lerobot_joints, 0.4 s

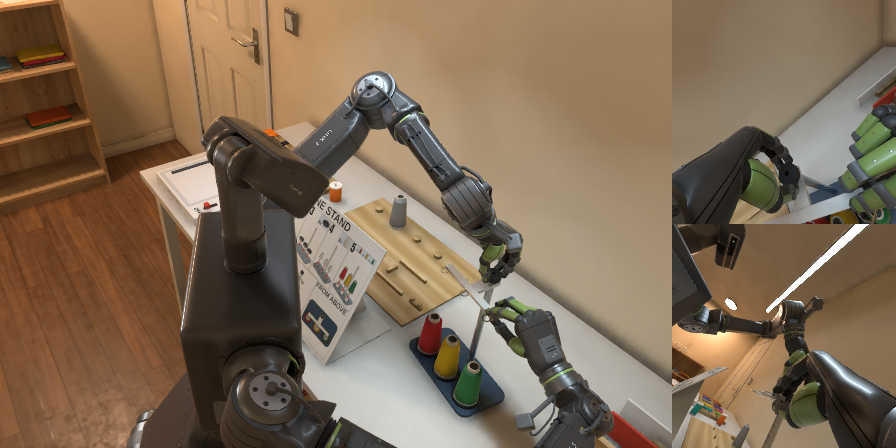R joints 74 29 -87 70 10 73 74, 462 16 258, -32 88 -34, -11 32 94, 3, tips 15 35 125, 23 53 126, 6 53 124, -10 43 56, -22 42 51. L joints 129 26 -113 108 86 -83 103, 484 104 281, -1 0 -100, -91 -42 1, 23, tips 16 -26 124, 24 -64 125, 6 -63 125, -10 -41 57, -22 -41 51. Torso joints 447. Base. Camera 81 -655 1008, 9 78 -61, 99 -10 2
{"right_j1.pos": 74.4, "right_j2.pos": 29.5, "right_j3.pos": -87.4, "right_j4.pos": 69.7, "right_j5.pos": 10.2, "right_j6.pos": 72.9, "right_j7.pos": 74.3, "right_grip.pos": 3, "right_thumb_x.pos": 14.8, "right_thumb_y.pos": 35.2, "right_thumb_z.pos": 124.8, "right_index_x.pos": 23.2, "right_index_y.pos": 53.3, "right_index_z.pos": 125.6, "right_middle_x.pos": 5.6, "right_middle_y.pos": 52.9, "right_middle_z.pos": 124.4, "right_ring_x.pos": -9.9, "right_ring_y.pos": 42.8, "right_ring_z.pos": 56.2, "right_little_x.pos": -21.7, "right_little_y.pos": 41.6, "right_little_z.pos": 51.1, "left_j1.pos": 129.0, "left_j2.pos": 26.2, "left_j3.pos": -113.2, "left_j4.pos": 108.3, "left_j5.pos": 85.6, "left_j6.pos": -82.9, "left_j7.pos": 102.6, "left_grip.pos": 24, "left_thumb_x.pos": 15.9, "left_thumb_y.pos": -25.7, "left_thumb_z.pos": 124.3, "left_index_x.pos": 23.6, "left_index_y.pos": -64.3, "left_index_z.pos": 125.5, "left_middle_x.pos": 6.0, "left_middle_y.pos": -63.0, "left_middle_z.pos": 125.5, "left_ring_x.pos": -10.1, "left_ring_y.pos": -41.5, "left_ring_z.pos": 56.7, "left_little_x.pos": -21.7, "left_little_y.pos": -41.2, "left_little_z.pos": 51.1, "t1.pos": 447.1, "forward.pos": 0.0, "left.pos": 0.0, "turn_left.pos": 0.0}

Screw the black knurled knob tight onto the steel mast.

{"right_j1.pos": 74.5, "right_j2.pos": 29.4, "right_j3.pos": -87.4, "right_j4.pos": 69.7, "right_j5.pos": 10.1, "right_j6.pos": 72.8, "right_j7.pos": 74.4, "right_grip.pos": 0, "right_thumb_x.pos": 13.8, "right_thumb_y.pos": 47.2, "right_thumb_z.pos": 121.6, "right_index_x.pos": 21.2, "right_index_y.pos": 43.5, "right_index_z.pos": 121.6, "right_middle_x.pos": 5.7, "right_middle_y.pos": 53.2, "right_middle_z.pos": 124.6, "right_ring_x.pos": -10.4, "right_ring_y.pos": 42.6, "right_ring_z.pos": 55.9, "right_little_x.pos": -21.3, "right_little_y.pos": 41.7, "right_little_z.pos": 51.2, "left_j1.pos": 123.0, "left_j2.pos": 42.1, "left_j3.pos": -107.3, "left_j4.pos": 111.2, "left_j5.pos": 87.6, "left_j6.pos": -60.1, "left_j7.pos": 48.5, "left_grip.pos": 8, "left_thumb_x.pos": 14.9, "left_thumb_y.pos": -39.5, "left_thumb_z.pos": 121.2, "left_index_x.pos": 22.8, "left_index_y.pos": -58.2, "left_index_z.pos": 123.4, "left_middle_x.pos": 6.0, "left_middle_y.pos": -58.7, "left_middle_z.pos": 124.1, "left_ring_x.pos": -10.1, "left_ring_y.pos": -42.5, "left_ring_z.pos": 55.7, "left_little_x.pos": -21.2, "left_little_y.pos": -40.8, "left_little_z.pos": 51.2, "t1.pos": 446.4, "forward.pos": -0.1, "left.pos": -0.2, "turn_left.pos": 0.0}
